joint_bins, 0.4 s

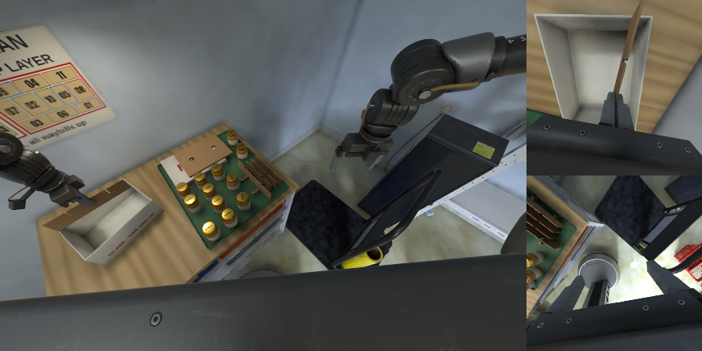R joints 122 43 -128 125 -65 10 -14, 440 -310 290, 0 0 -100, 0 -100 0, 110. L joints 95 70 -115 84 -69 4 56, 451 589 163, 1 0 -100, 76 65 0, 2. Torso joints 822. Base. Head -5 55. Camera 122 -6 727, 57 -5 -82, -8 -100 0

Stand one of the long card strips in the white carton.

128 128 128 128 128 128 128 255 123 127 128 126 133 128 128 1 128 128 128 128 128 128
